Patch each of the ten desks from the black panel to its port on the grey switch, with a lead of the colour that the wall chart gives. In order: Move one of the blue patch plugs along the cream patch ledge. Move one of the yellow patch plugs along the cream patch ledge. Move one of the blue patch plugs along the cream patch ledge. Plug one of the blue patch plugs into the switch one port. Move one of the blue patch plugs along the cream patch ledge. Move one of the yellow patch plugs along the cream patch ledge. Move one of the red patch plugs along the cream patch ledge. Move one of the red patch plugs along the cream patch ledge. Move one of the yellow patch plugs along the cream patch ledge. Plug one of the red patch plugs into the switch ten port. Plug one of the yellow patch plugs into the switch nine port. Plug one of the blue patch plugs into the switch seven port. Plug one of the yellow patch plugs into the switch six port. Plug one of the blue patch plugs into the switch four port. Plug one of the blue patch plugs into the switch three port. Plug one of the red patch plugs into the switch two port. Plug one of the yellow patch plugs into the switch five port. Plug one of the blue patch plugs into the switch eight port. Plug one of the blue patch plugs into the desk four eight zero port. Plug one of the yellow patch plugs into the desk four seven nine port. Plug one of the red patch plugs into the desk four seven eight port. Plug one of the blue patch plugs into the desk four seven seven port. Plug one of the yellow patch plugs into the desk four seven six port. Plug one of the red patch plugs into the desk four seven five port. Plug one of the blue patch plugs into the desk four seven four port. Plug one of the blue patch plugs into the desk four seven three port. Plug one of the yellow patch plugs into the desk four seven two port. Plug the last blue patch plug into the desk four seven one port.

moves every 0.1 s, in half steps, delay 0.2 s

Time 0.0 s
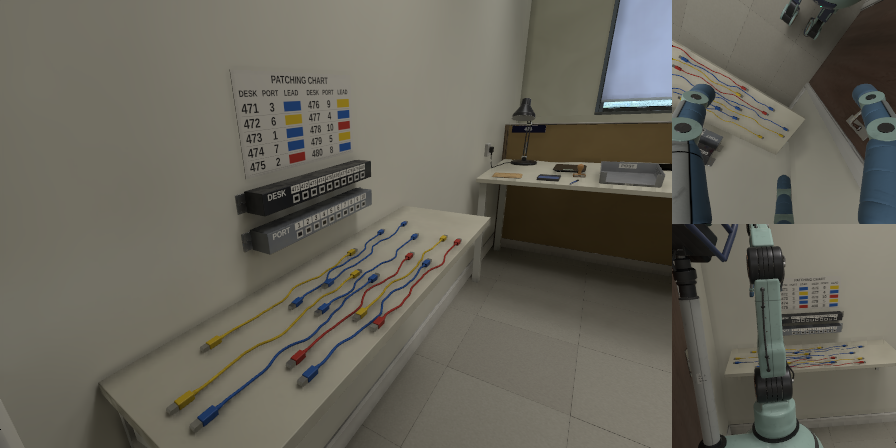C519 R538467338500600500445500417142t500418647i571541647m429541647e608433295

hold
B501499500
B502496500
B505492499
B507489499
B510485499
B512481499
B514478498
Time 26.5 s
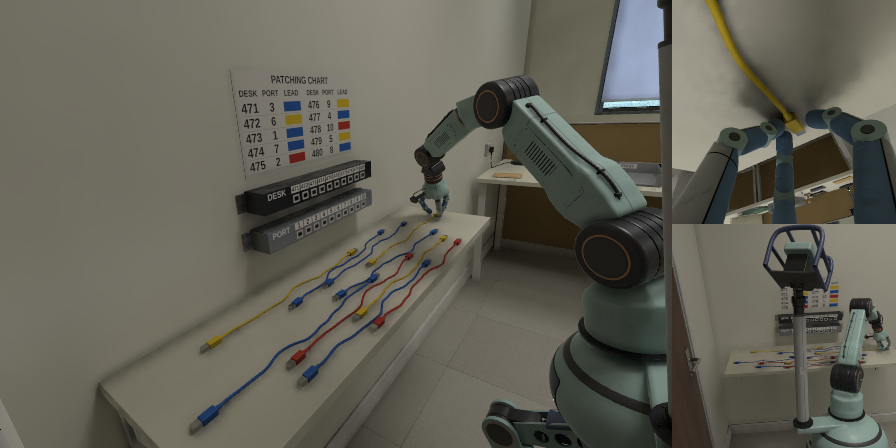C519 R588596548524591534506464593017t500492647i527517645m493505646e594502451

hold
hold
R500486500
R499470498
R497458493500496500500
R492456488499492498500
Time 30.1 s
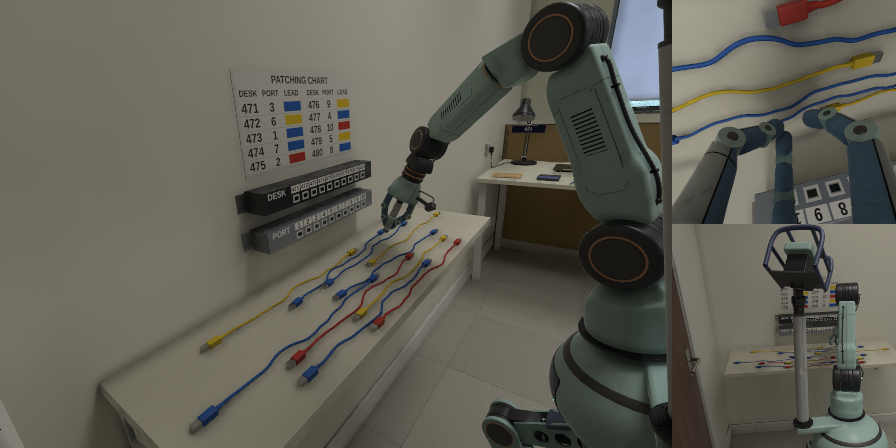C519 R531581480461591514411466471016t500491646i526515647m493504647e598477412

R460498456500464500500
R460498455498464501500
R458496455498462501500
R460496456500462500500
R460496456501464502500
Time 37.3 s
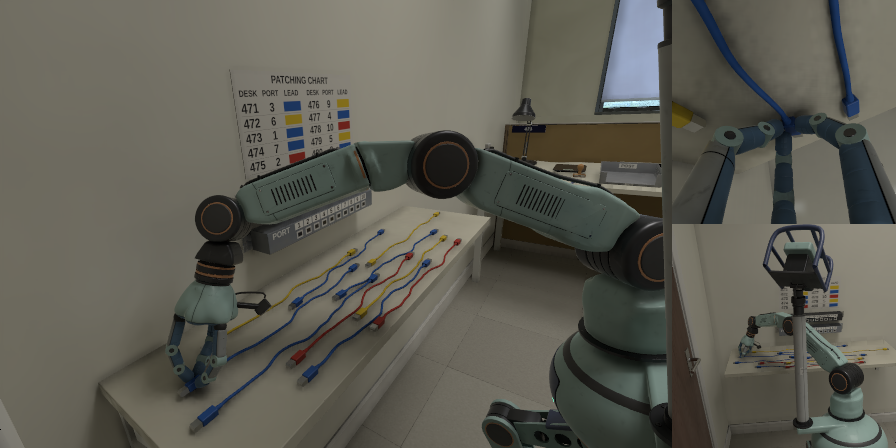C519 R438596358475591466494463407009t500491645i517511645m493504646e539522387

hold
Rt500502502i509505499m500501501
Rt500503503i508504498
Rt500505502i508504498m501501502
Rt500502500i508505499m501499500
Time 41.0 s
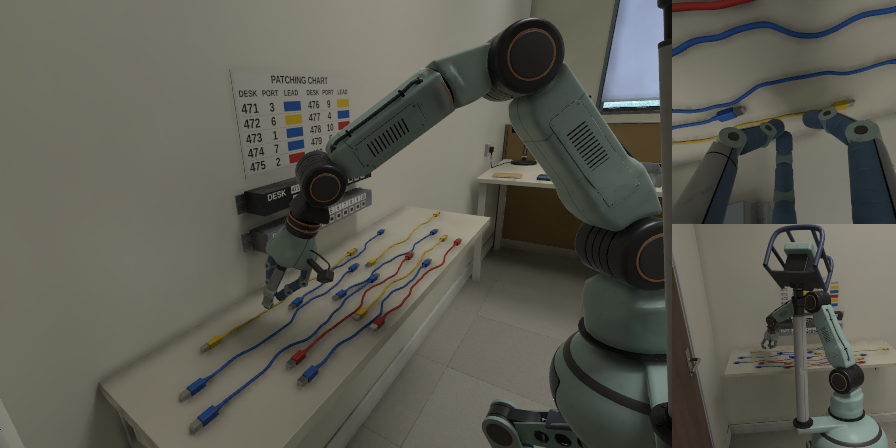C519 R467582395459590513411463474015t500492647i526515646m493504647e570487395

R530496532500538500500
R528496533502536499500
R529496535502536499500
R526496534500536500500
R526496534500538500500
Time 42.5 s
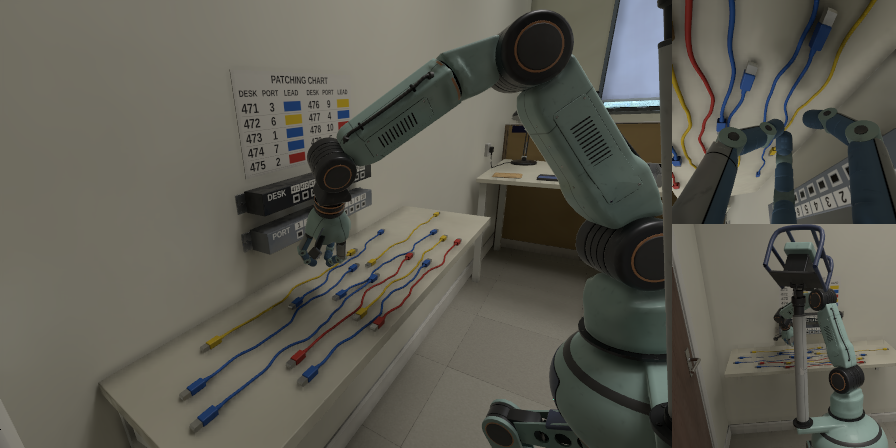C519 R491579425491591541434463565015t500492647i526515646m493504647e575484398

R525496535500538500500
R525496535502538499500
R525496535502538499500
R523496536500536500500
R523496536500536500500
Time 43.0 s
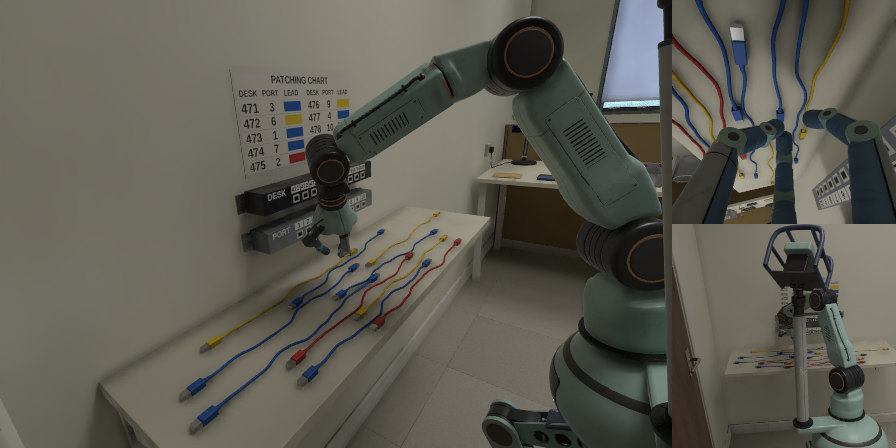C519 R499578435507590542464463586015t500492647i526515646m493504647e573485401

R525496535500536500500
R522498534500536500500
R521506532499532498500
R517514527501526497500
R509526516502516499500
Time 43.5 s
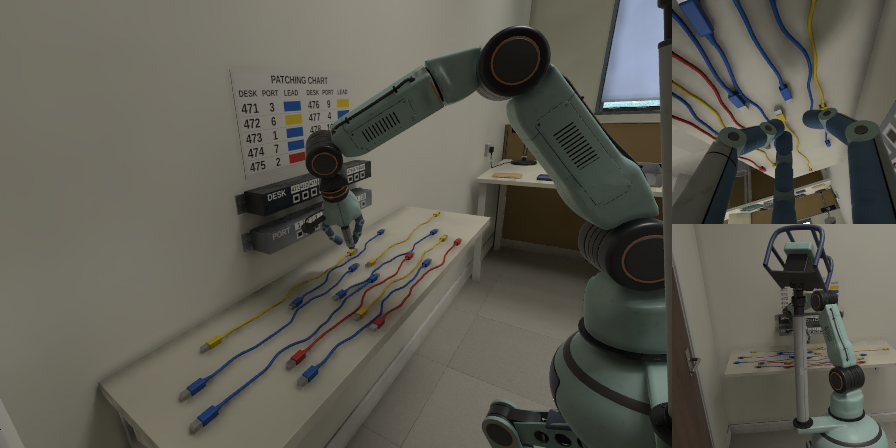C519 R505577444519591537492464593015t500492647i526515646m493504647e572487405

R502530505
R500520500
hold
hold
R500512500498500501500
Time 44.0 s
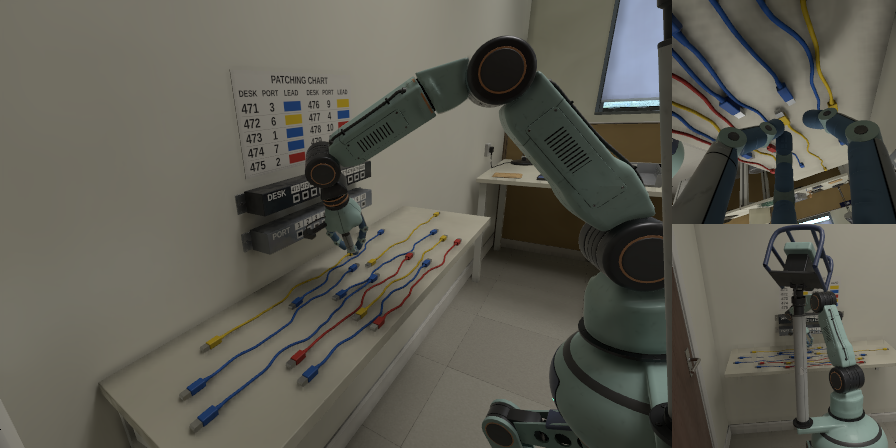C519 R507583447523590536500463593015t500492647i526515646m493504647e569490407

R500524500
R501538502499502503500
R499546503497502503500
R498542501
R500534500
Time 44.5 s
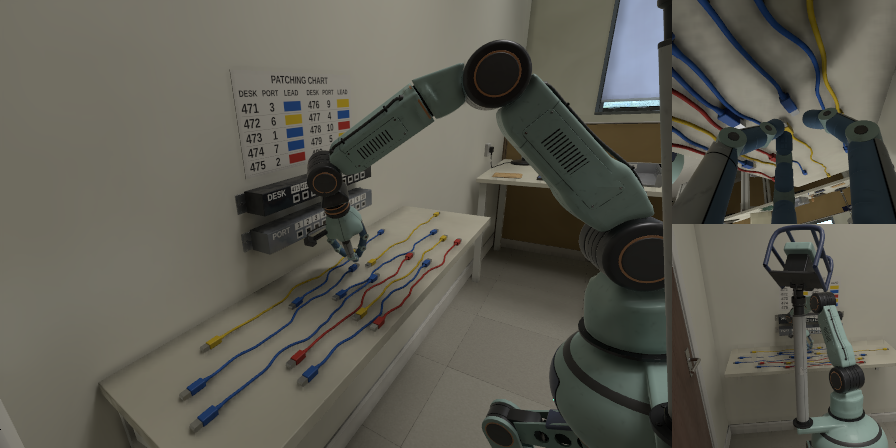C519 R507589447523591535502464593015t500492647i526515646m493504647e568491408

R500526500
R500516500
hold
hold
Ri491495501
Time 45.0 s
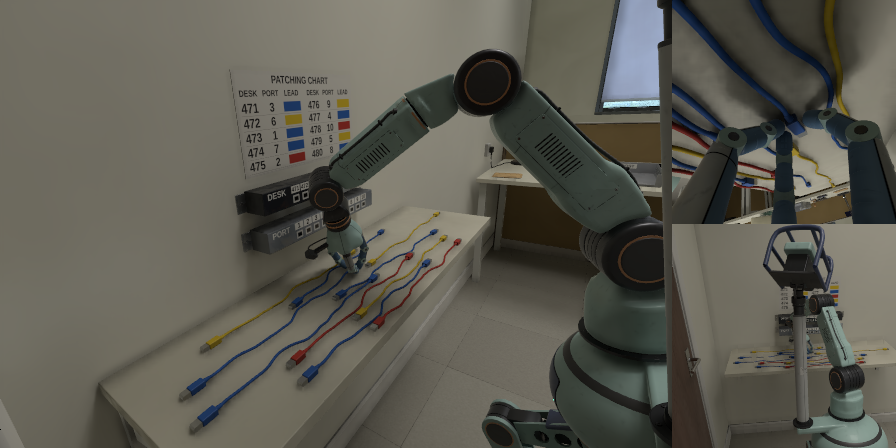C519 R506596447522591534502465594015t500492646i526515646m493505647e565494409

Rt500499501i489493499
Ri484490493
Ri483490491
Rt500499501i484490491
Ri485489490m503500499
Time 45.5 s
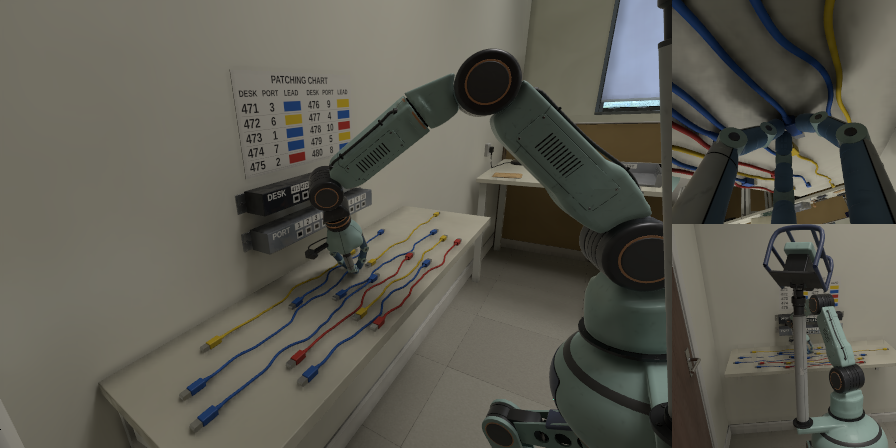C519 R506596447522591534502465594009t500492647i518511645m492504647e565494409

Ri486488491m505501499
Rt500501499i486488491m506502498
Rt500502498m507502498
Rt500504497m508503497
R500504500
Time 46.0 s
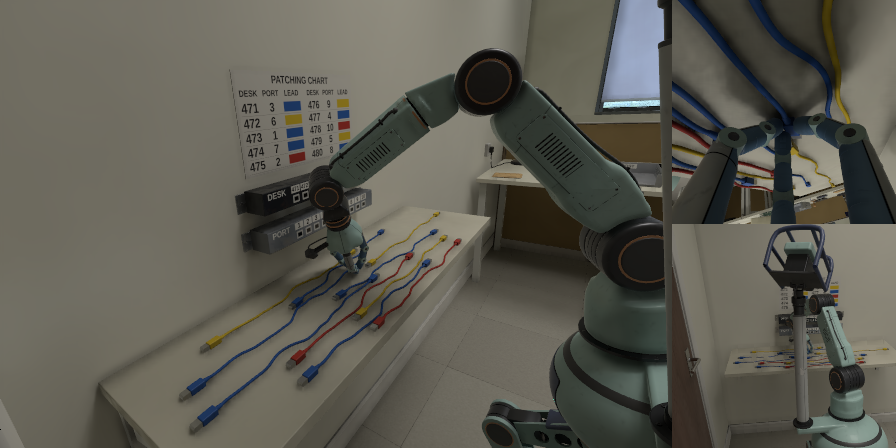C519 R506596447522591534502465594008t500490647i516510644m492503647e565494409

hold
R500502500
R500498500
R500492500
R500480500
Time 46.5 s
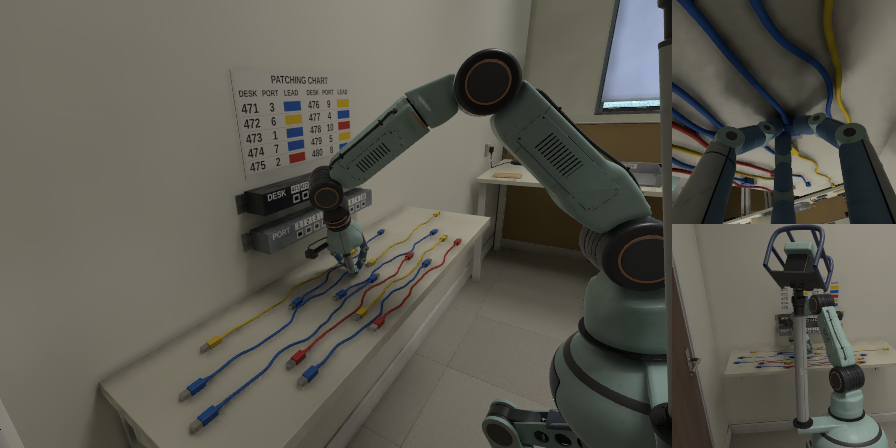C519 R506596447522591534502465594009t500490647i516509644m492503647e565494409

R499468498
R499458498500496500500
R498454496499490498500
R495462494498480496500
R491476491498470495500
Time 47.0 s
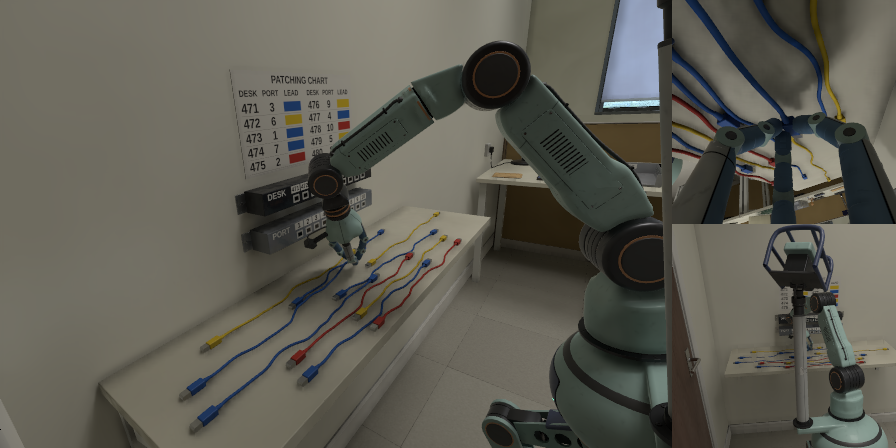C519 R506588447521592534500465594009t500490647i516509644m493503646e567491408

R491480489498466495500
R491482489499466494500
R491482489499466492500
R489482490499466492500
R489480490499464494500
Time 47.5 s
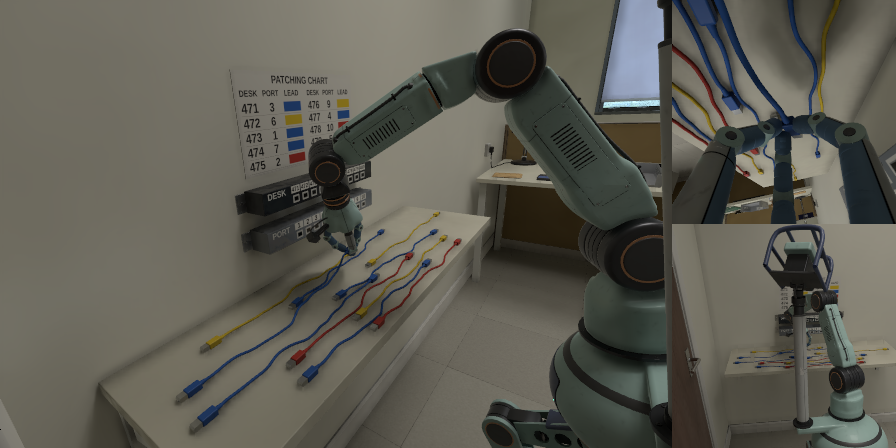C519 R504582444516591538471467590009t500490647i516509644m493503646e571488405

R491482489499466494500
R491482489501466493500
R488482488502466495500
R488482488502466495500t500504499m501502500
R489482490501466493500t500506499
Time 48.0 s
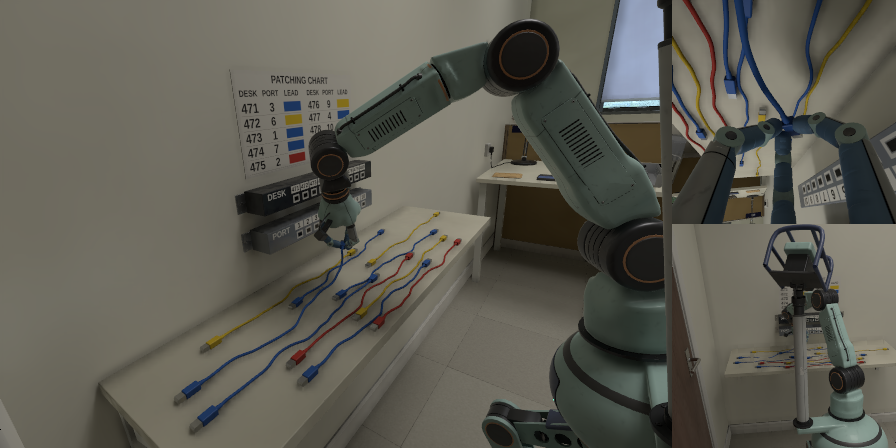C519 R501576441508590542441470575009t500490647i516509644m493503646e574485403

R489480490501464493500t500509498m502504500
R489482490502464495500t500512496m504505500
R489482490502466495500t500513494m505506500
R489482490504466494500t500513493m506505499
R488482488505466496500
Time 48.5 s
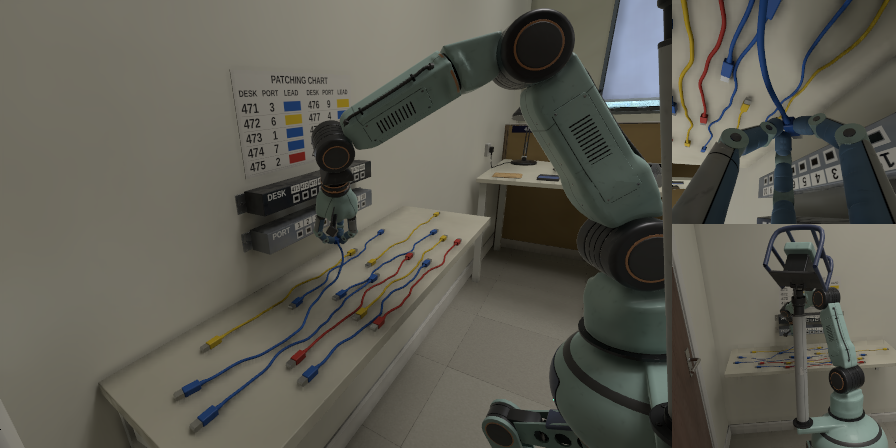C519 R497571438499589545418473551008t500492648i516511644m492504647e578483401

R488482488505466496500
R488480488505464496500
R489482490505466496500
R487482491505466496500
R487482491505466496500
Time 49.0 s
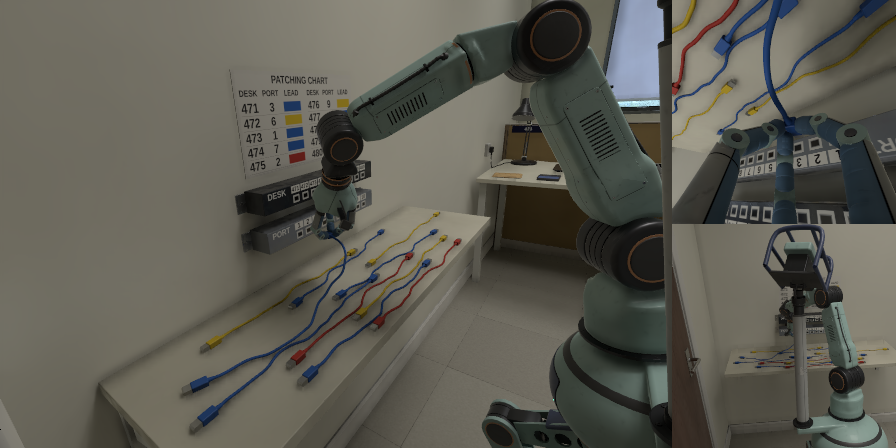C519 R493566435486587547404476517008t500493647i516511645m493506647e583480400

R485488491505470498500
R481496497504474498500
R475510509502484499500
R473522517500492500500
R477524517
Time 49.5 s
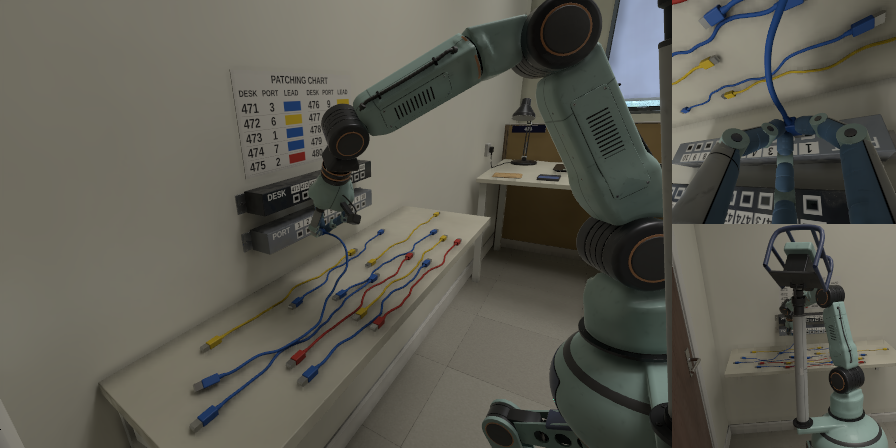C519 R488564434477586546403478492008t500493647i516511645m493506647e584479400

R482516513
R492510506
hold
R500500500
hold
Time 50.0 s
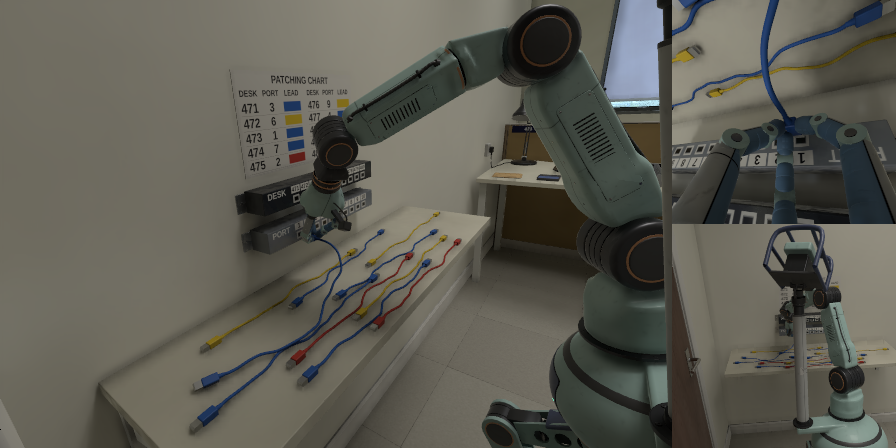C519 R484568437476586545403478491008t500493647i516511645m493506647e580482401

hold
R497500503503502503500
R494500507505504506500
R491500509
R491500509502502504500
R492500506502502504500
